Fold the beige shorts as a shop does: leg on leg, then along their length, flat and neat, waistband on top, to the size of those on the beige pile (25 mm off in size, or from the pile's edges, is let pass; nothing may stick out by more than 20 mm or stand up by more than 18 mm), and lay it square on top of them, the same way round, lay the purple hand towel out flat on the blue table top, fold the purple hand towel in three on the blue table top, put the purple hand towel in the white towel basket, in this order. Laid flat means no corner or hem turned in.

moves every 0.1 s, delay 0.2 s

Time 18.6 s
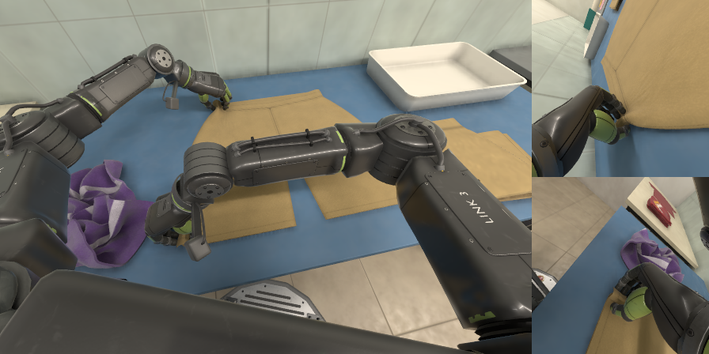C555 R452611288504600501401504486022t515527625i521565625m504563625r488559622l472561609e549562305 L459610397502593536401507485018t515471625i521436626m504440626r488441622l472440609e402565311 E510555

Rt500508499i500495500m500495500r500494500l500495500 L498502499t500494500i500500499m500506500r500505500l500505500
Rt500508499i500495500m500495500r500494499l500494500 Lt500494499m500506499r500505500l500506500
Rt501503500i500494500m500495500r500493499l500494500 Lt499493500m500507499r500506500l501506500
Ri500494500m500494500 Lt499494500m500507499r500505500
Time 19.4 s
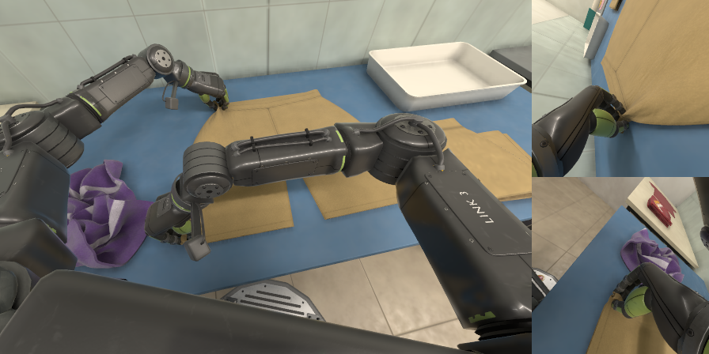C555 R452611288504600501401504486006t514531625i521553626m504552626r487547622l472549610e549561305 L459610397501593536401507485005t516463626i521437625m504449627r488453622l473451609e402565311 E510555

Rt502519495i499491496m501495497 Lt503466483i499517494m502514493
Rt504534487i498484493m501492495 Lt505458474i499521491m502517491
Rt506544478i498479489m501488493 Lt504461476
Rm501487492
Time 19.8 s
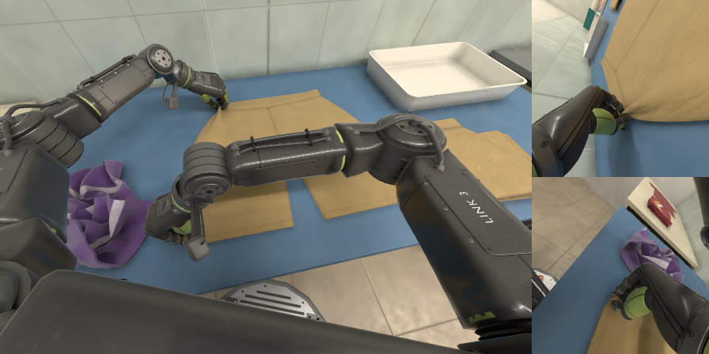C555 R452611288504600501401504486001t515533624i521549625m504549626r487547621l473549610e549561305 L459610397501593536401507485000t517457624i520440624m504448627r488451622l473449609e402565311 E510555

Rt506542477i496478488m501486492
Ri497477488
R501501499i497476488m501485492
hold
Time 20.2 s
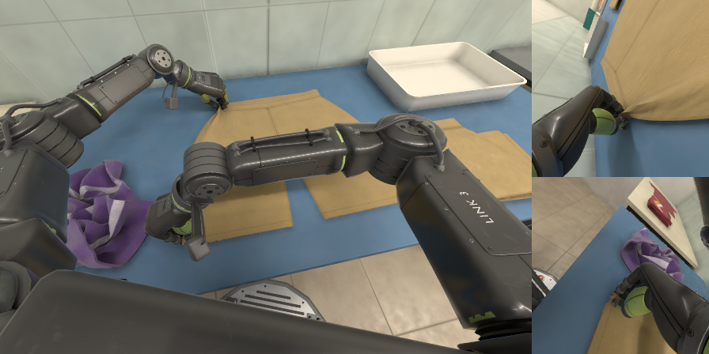C555 R452611288504600501401504486000t515535624i521550626m504550626r487547621l473549610e549561305 L459610397501593536401507485000t517456624i519440624m504449627r488451622l473449609e402565311 E510555

Rt506542477
hold
R501501499t506543477
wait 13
R501500499 L500500499
R501498499 L500499499
R501495499i497476487 L501498499
R502493499500500501500 L501497499500499500500
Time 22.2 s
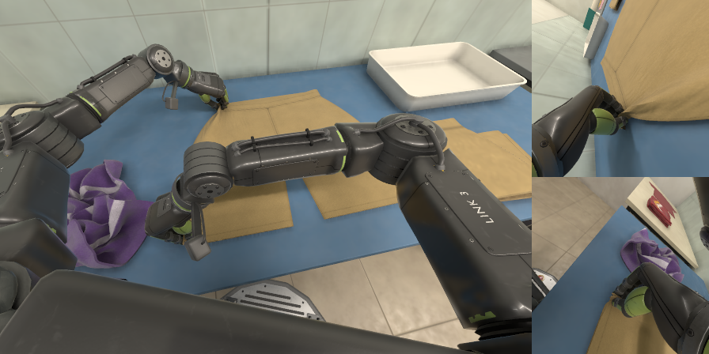C555 R452610288504600501401504486000t515535624i521549625m504550627r487547621l473549610e549561305 L459610397501593536401507485000t517456624i519440624m504449627r488451622l473449609e402565311 E510555

R502491499 L501495499
R502488500i497475487 L502494500
R503486500 L502493500
R504485499 L502492499500500501500
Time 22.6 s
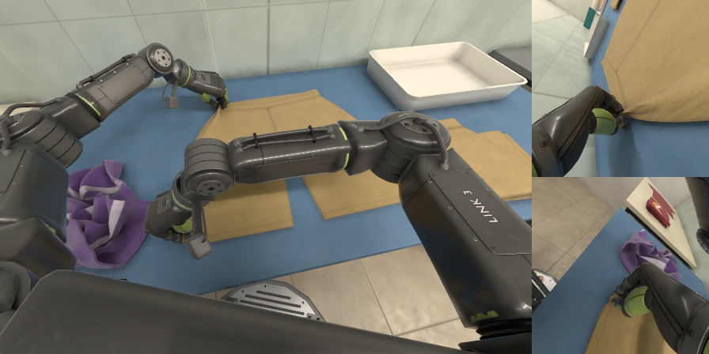C555 R453608288503600501401503486000t515536624i521550626m504551627r487547621l473549610e550560305 L459609397501594535402507484000t517455624i519440624m504450627r488451622l473449609e402565311 E510555

R505483499 L503491499
R505480500500499501500 L504490499
R506479501e505483501 L504489500500499501500
R508477502e507472501 L504488500e502496502
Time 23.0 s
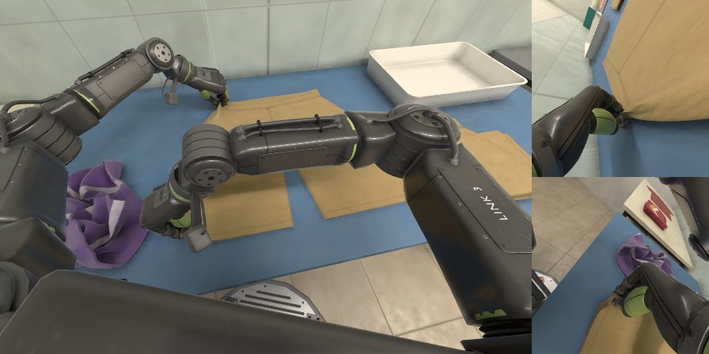C555 R454601288503600501401503486000t515536624i521550626m504551627r487547621l473549610e552556305 L460606397500594535401506484000t518455624i519440624m504450627r488451622l473449609e403563311 E510555

R510475502e510469500 L505488499e501493502
R511474501e511469498 L505488499
R512472502499499501500e513467496 L506486500500499501500
R513472502e513472495 L507487500
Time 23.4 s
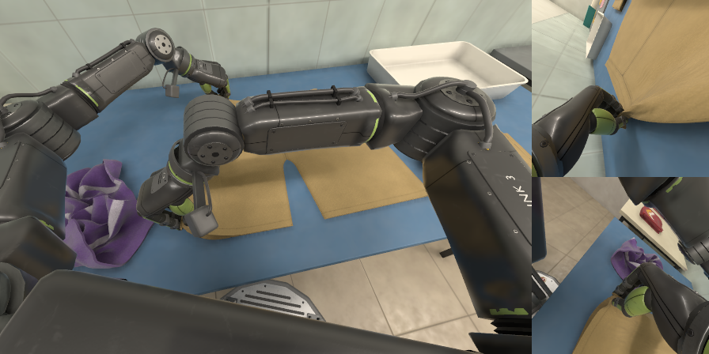C555 R458590289502600501401502485000t515536624i521550626m504551627r487547621l473549610e556543305 L462601397499594535402505483000t518455624i519440624m504450627r488451622l473449609e403560312 E510555

R515473503 L507486500
R516473503500500501500 L507486499
R517473503 L507487499500499501500
R518475503500499501500 L508487500
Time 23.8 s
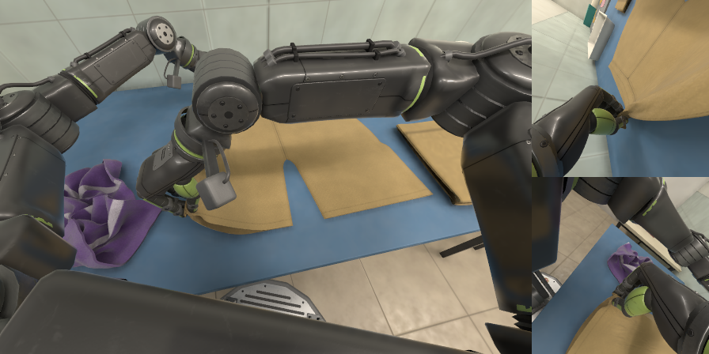C555 R464578291501600500401501484000t515536624i521550626m504551627r487547621l473549610e563534303 L464596397498594535402504482000t518455624i519440624m504450627r488451622l473449609e405557314 E510555

R519476503 L508487500
R520476504 L508487500
R521477504500499500500 L508487500500499501500
R522478504 L509488500
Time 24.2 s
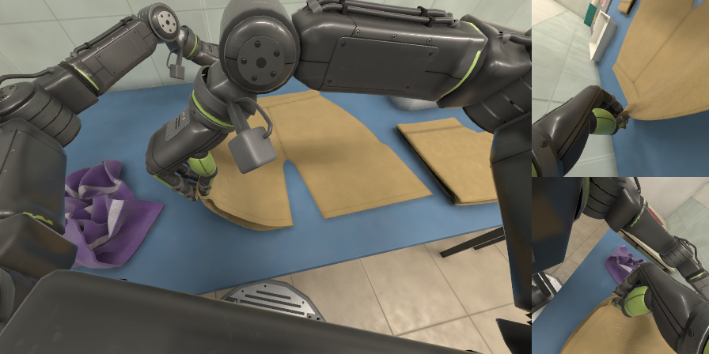C555 R471567293499600500401499483000t515536624i521550626m504551627r487547621l473549610e570532301 L467591398497594535402503481000t518455624i519440624m504450627r488451622l473449609e407555315 E510555

R523479504e518494493 L509489500
R523480504499500501500e518500494 L510488500499500501500
R524481504e517505495 L510489500i501520492
R525484505500499501500 L510490501500499501500
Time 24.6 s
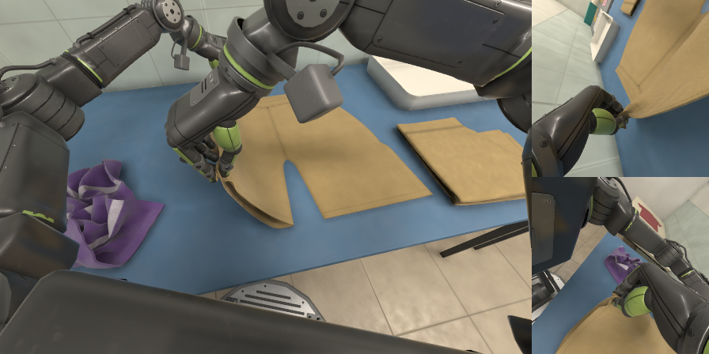C555 R481558295499600500402499482000t515536624i521550626m504551627r487547621l473549610e578531298 L471586398495594534402502481000t518455624i519440624m504450627r488451622l473449609e410552317 E510555

R524486504 L509490501t503463477r500501500
R522487503 L509491500
R518489503 L508494499
R516492503500499500500 L507494500
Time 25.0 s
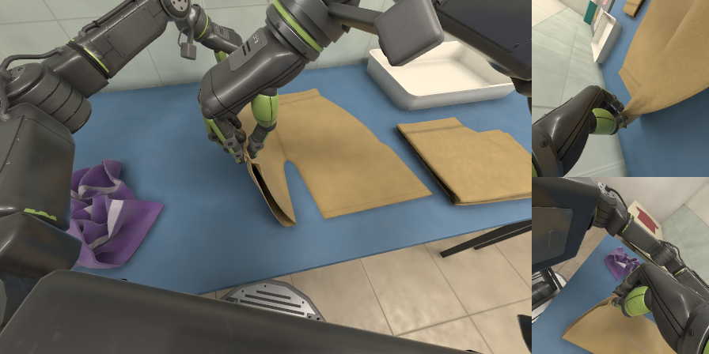C555 R491551297497600499402497482000t515536624i521550626m504551627r487547621l473549610e585532295 L474582399494594534402501480000t519454623i522439625m504451626r488451622l473449609e413550318 E510555

R513494502 L505495500500500501500
R510495501 L504495500
R507496500 L503497499
R505497500 L502498499
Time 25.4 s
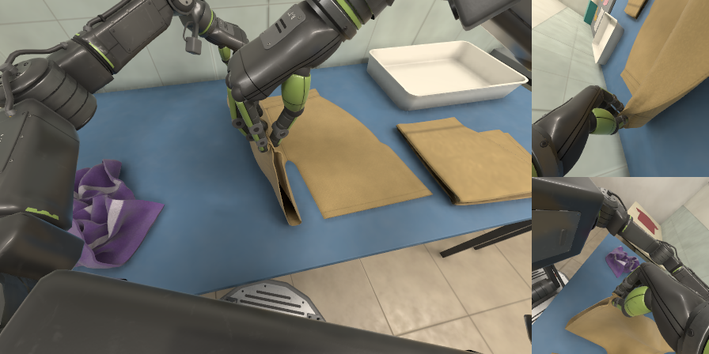C555 R497549299497600499402497481000t515536624i521550626m504551627r487547621l473549610e589533294 L477580399493594534402500480000t519454623i522439625m504451626r488451622l473449609e415549319 E510555

hold
L501498499
hold
hold
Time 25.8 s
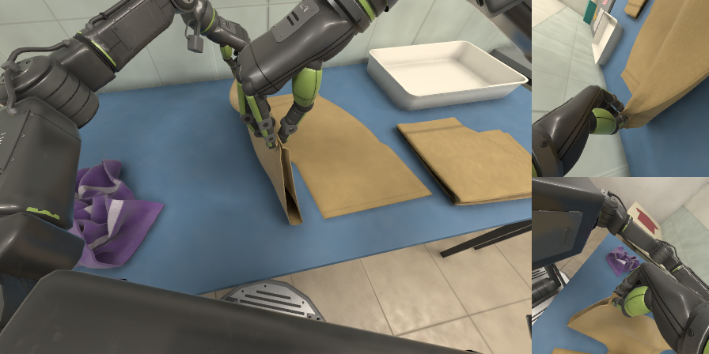C555 R499548299497600499402497481000t515536624i521550626m504551627r487547621l473549610e590533293 L477580399493594534402500480000t519454623i522439625m504451626r488451622l473449609e416549319 E510555

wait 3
B502494500
B507482500
R504499499500500501500 B513469500
B517457500
B519450500
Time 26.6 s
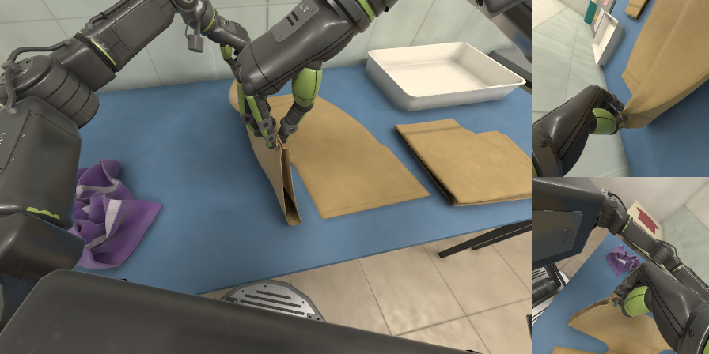C555 R500548299498600500402498481000t515536624i521550626m504551627r487547621l473549610e595533294 L478580400494594534402501480000t519454623i522439625m504451626r488451622l473449609e421549321 E510555

B521447500
B520449500
L496499498 B518455500
B514466500
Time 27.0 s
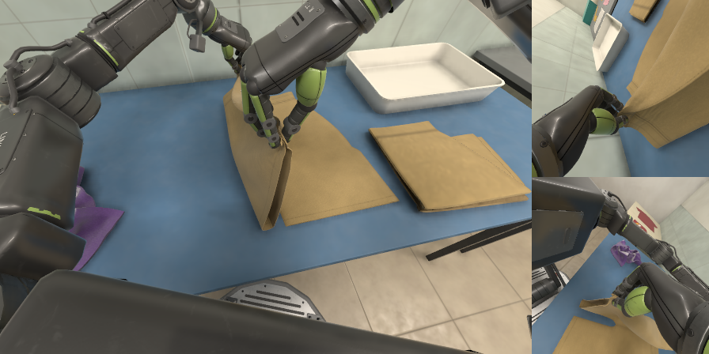C555 R499548299496600499402496481000t515536624i521550626m504551627r487547621l473549610e592533294 L478579399493594534402500480000t519454623i522439625m504451626r488451622l473449609e418548320 E510555

B509479500
hold
hold
hold
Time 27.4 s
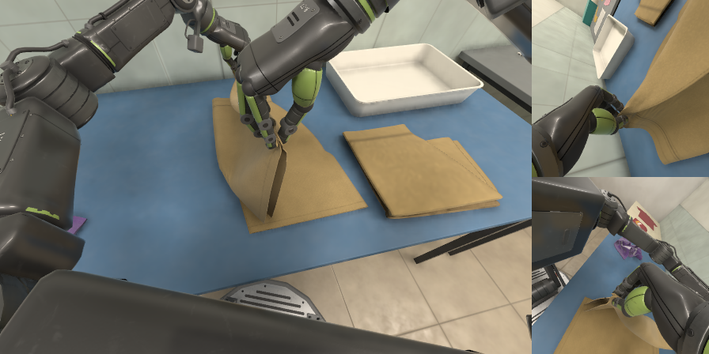C555 R498548299496600499402496481000t515536624i521550626m504551627r487547621l473549610e587533293 L477580399492594534402499480000t519454623i522439625m504451626r488451622l473449609e413548319 E510555

hold
hold
hold
hold
